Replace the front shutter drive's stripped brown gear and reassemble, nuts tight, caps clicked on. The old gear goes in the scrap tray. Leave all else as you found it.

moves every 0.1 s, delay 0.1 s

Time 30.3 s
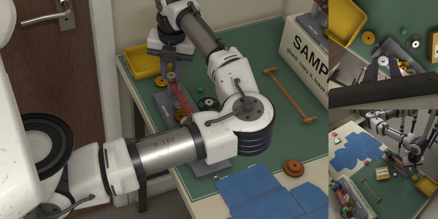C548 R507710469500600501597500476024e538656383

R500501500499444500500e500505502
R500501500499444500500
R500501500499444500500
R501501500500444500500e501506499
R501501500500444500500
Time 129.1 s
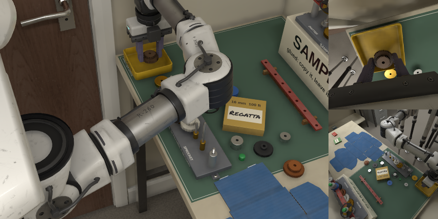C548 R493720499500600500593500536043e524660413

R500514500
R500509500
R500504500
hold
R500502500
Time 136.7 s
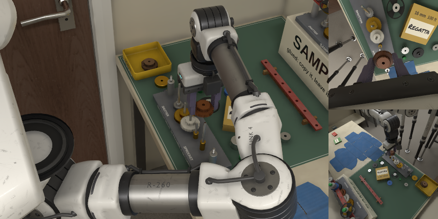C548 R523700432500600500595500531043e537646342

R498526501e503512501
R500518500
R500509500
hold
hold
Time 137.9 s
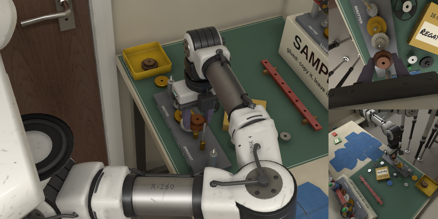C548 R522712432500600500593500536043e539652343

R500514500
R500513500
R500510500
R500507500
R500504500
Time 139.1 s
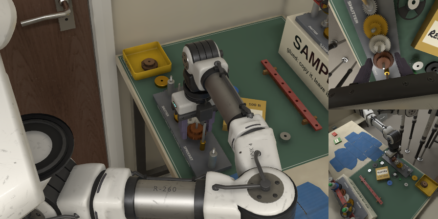C548 R522720432500600500593500536054e540657344

hold
R500495500
R500486500e499492499
R502474500500500500504e497483499
R504462499
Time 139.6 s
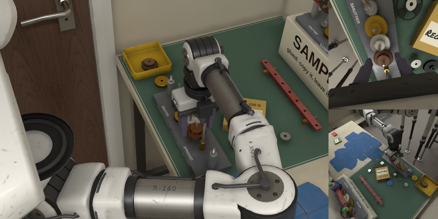C548 R522717432500600500593500536055e539655343

R513457497
R527459495
R540471494e496490491
R548485493e498498493
R552500492e500506494
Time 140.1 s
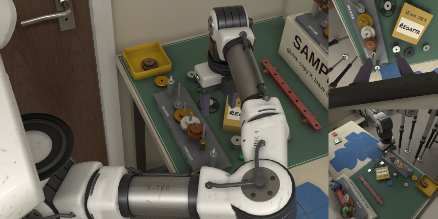C548 R536696430500600500593500536056e537647340

R551514491e501511495
R546525492500500500500e503516498
R539535494e504520500
R527540496e503519499
R515540498
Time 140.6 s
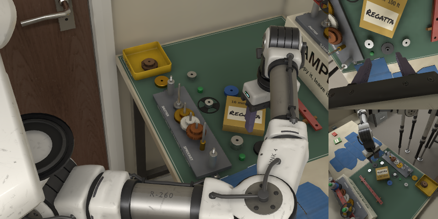C548 R558706426499600500593501536059e538654338

R506532499
R502523500
R500514500
hold
hold
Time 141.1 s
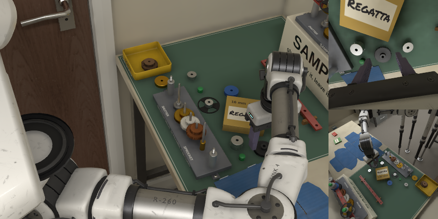C548 R563721425500600500593500536059e539662338

R500500500
hold
R500505500
R499512500
R499515500
R500512500
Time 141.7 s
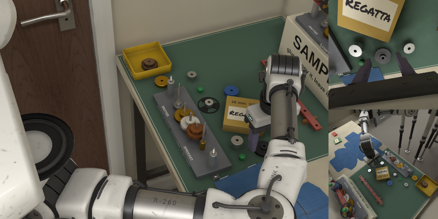C548 R562724425500600500593500536059e539663338

R500507500
Re500499500
hold
hold
R500500500500500500473
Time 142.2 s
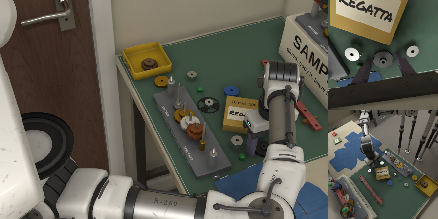C548 R562727425500600500593500536059e539665338

hold
hold
hold
hold
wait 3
R499492500
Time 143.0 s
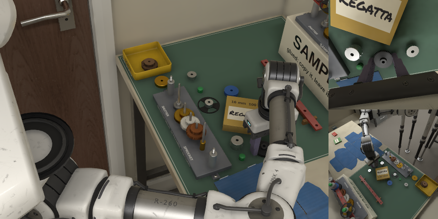C548 R562727425500600500593500536042e539665338

R496483500
R489472499e498484497
R482464499e497479496
R474461498e496478495
R467462498e496480496
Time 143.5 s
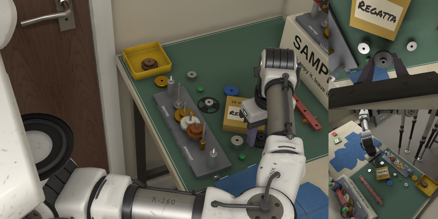C548 R558716425501600500593499536042e538659336

R463465497e495481495
R460469497e495481496
R458474497e496485498
R459479498e496486498
R465491498e497491499
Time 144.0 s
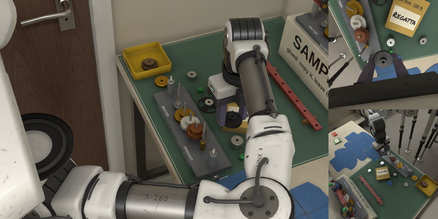C548 R538698424501600500593499536042e536648334

R472502498
R484508499
R494510500
R499508501
hold
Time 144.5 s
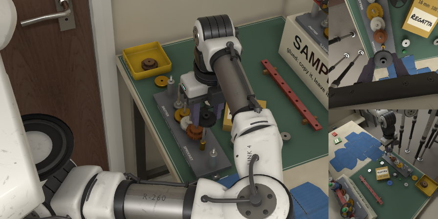C548 R525698423500600500593500536042e535647333

hold
hold
R500501500
R500503500
R500505500
R500506500
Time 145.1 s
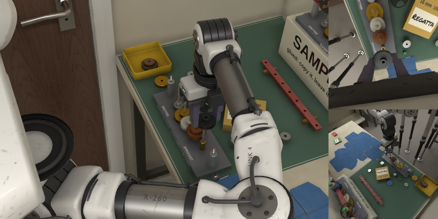C548 R525699423500600500593500536042e535648333

R500509500
R501513499
R501516499
R500517499e501505499
R500517499
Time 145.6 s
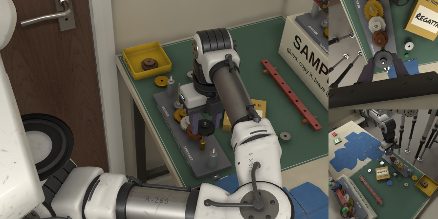C548 R525706423500600500593500536042e536651333

R500517499
R500518499
R500517499
R501513499
R500509499
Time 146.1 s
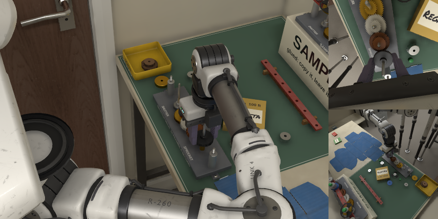C548 R525715423500600500593500536042e537655333

hold
hold
hold
R500501499500500500512
hold
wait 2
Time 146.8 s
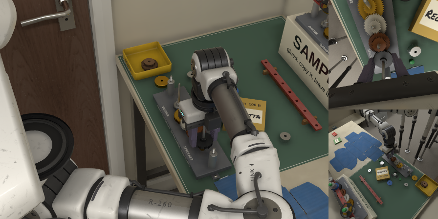C548 R525717423500600500593500536045e537657333

R500500500
hold
R500495500
R500487500e499492500
R500476500e497484500
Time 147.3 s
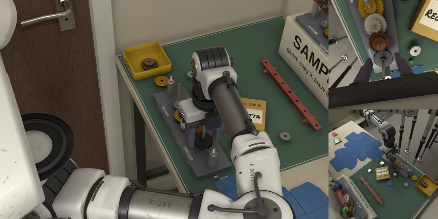C548 R525716423500600500593500536054e537656333

R501464500
R506458504500500500480
R515459512
R525470521e503487521
R534484528e505492528
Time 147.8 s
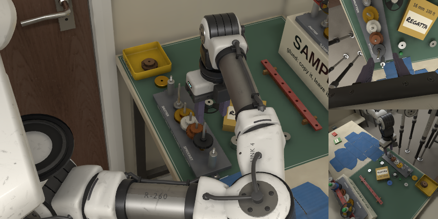C548 R530696426500600501593500536038e536648335

R539496530e506498531
R541504531e506503532
R541509532e506507534
R541512532e505509536
R540515531e504511536
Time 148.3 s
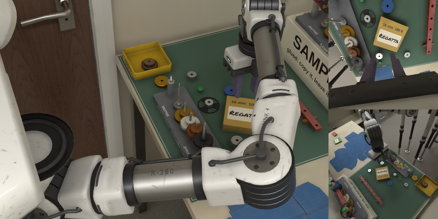C548 R551696443499600500593501536034e539647352

R539518530e503512538
R539520530e501512540
R538522530500500499500e498514541
R537524529e496515544
R536525528e493517545
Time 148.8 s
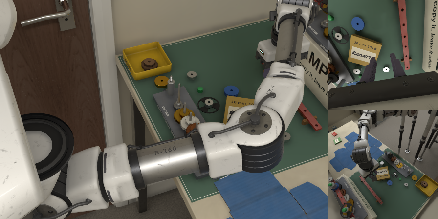C548 R572706459499600500593501536034e540654373

R531526524e491516541
R524527519e491515537
R517523513
R508519506
R503513502
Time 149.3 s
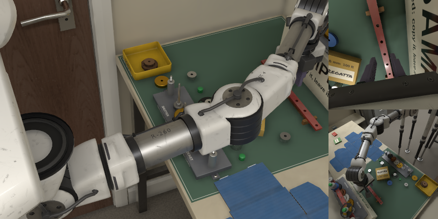C548 R585718469500600500593501536034e535662394

R501506501
hold
hold
R500506500
R501512500
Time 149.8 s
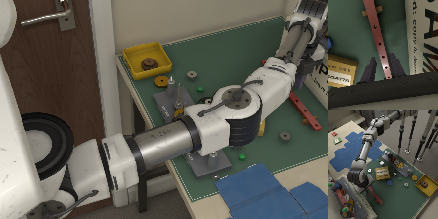C548 R585721470500600500593500536034e535663394

R501512500
R500508501
R500505500
R500502500
hold
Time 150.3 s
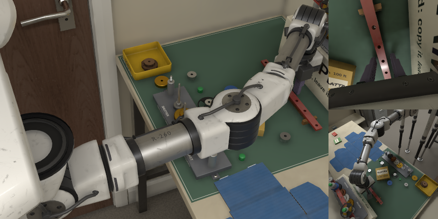C548 R586725470500600500593500536034e535666395

R500500500500499501466
R500500500
R500500500500500500500
hold
hold
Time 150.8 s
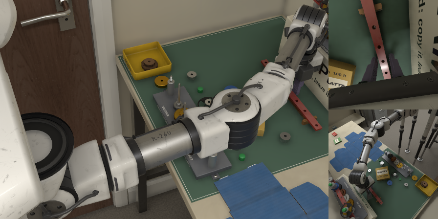C548 R586726470500600500593500536029e535666395

hold
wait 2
R498491499
R494482498
R483475492e507483476
R470471486
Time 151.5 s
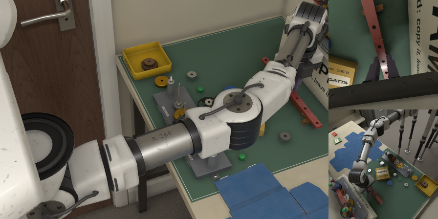C548 R585722469500600500593500536017e536664393

R461472481
R456474480
R454477479e505484463
R453479479e502482467
R452480478
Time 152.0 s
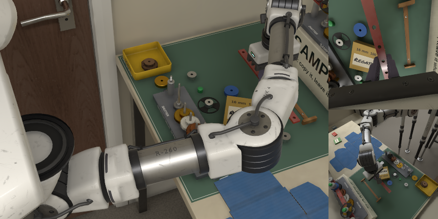C548 R567709461500600500593499536017e540655373

R452482478
R452484479e499489475
R451486478e497486478
R451488478500500500500
R453491479
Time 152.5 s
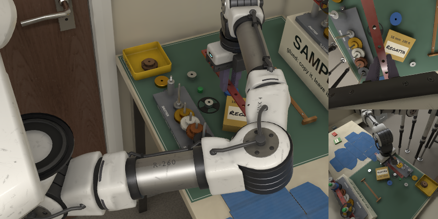C548 R541699450500600500593500536017e540648358

R460497482
R469504486e499498491
R481509492e500500495
R491511497e501503498
R497508499
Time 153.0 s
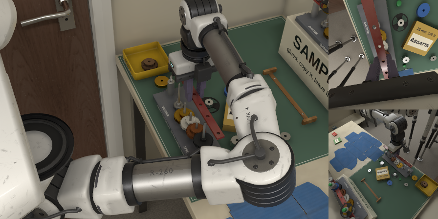C548 R520698440501600500593499536017e539646352

hold
hold
hold
R501501501
R501503502
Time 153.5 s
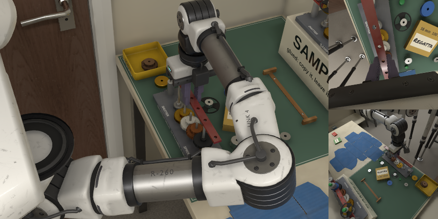C548 R518700440500600500593500536017e539647351

R501504501
R500505500
R500506500
R500506500
R500506500
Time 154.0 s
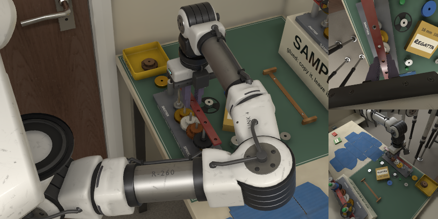C548 R519703440500600500593500536017e539648352

R500505500
R500503500
hold
hold
hold
R500506500
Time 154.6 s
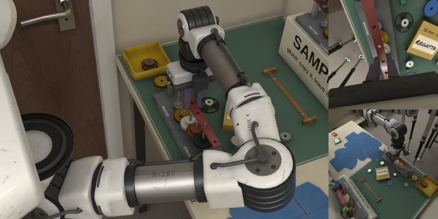C548 R519705440500600500593500536017e540650352

R500511500
R500512500
R500510500
R500510500e500501500
R500511500
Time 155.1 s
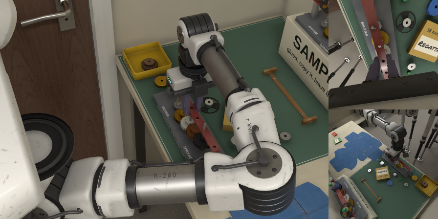C548 R519710440500600500593500536017e540652352

R500509500
R500506500
hold
hold
R500501500500499500512
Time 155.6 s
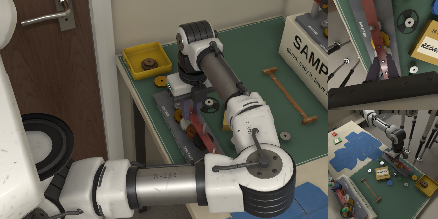C548 R519714440500600500593500536017e540653352

hold
R500501500500500500500
hold
R500499500
R500491500
R503483500500499500512
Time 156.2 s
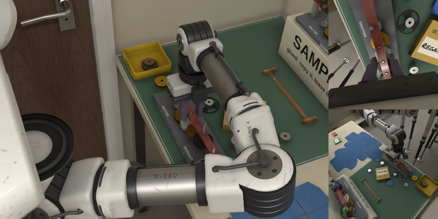C548 R519714440500600500593500537029e540653352

R517479498500492500500
R533480496500484500500
R545488495500481501500e499501489
R550496495500481500500e500505492
R553502494500481500500e501509495
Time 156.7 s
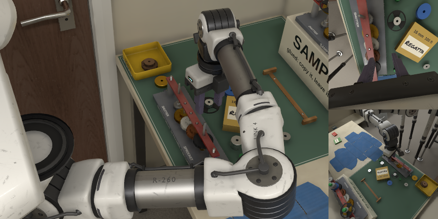C548 R531705439499600500584500554041e540652348

R553506494499481500500e501509497
R553509494500481500500e501509499
R552511495500480499500e502510504
R550515495500480499500e502511505
R546519496500481499500e502511507
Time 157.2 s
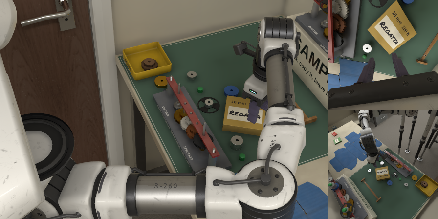C548 R557707436499600500563500578041e540657347

R536523497500481499500
R523525498500482500500
R511522500500488500500
R503516501
R500509500
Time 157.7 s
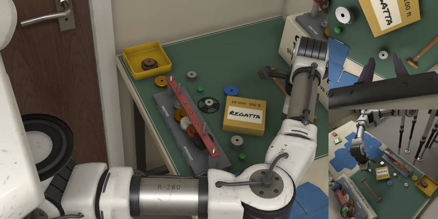C548 R576719434499600500533500594041e541664351

hold
hold
hold
hold
R500507500
R500513500
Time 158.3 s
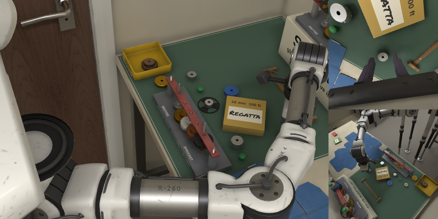C548 R577722434500600500531500595041e541666350

R500513500
R500509500500500499500
hold
R500502500
hold
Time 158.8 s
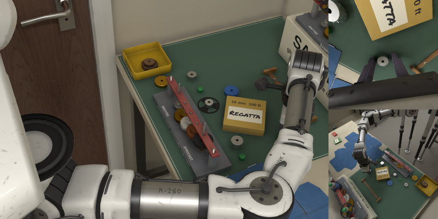C548 R577727434500600500531500595041e541668350

R500500500500500500474
hold
hold
hold
hold
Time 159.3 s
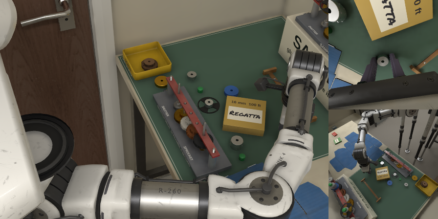C548 R577727434500600500531500595024e541668350

hold
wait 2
R497493499500492500500e500494499
R494486497500484500500e499488494
R485478493500481500500
R477474488500481501500
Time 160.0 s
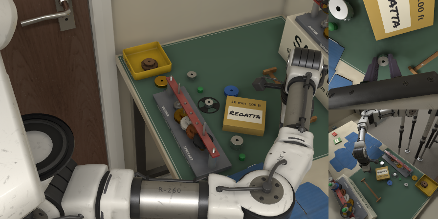C548 R576725433500600500523500597024e541666349

R469472485500481501500
R465473482500481501500
R462476481499481500500e493487475
R460478481499481500500e492486475
R459480480499481501500e492491476
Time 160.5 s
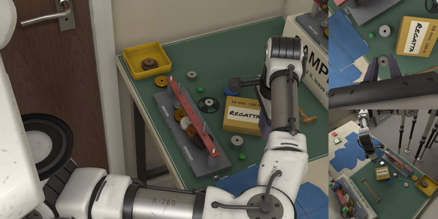C548 R559710425501600500484500599024e538660337

R459483479500481501500e492496478
R460487480500481501500e492498479
R462492482499481501500e493499482
R469499485499481501500e495504486
R477506489500482501500e496507489
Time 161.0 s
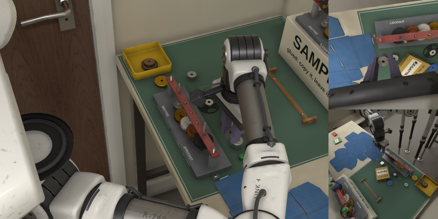C548 R537702414501600500450500586024e534657325

R487510494500489501500
R495511498500496501500
R499507500
hold
hold
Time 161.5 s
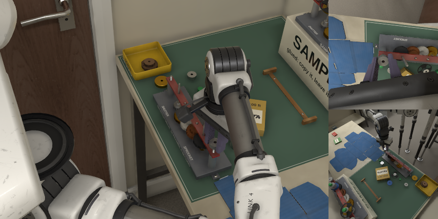C548 R530706411500600500435500576024e533660322

R500501500
R500503499
R500504499
R500505500500500499500
R500507500
R500507500
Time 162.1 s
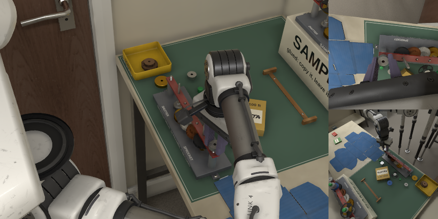C548 R530708411500600500435500576024e533661321

R500505500
hold
hold
R501502500500522500500e499493500
R501502500500544500500
